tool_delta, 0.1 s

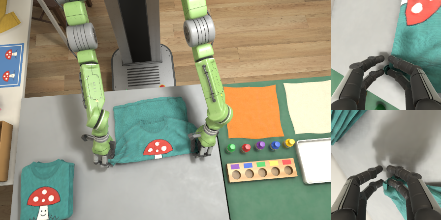R -254 1146 151, -3 87 -50, 24 49 84, 7, tips 18 -14 145, 18 10 145, -18 13 145, -18 -12 145. L 143 1147 190, -25 87 -43, -31 35 88, 6, tips 18 11 146, 18 -11 145, -18 -12 145, -18 12 145. Base. Camera 1179, 0 95 32, 100 0 0

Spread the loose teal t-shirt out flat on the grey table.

R501501501500500500540t500482502i500522502m500522501r500477501 L500500500500500500540t500520502i500479502m500477501r500524501 B500500500
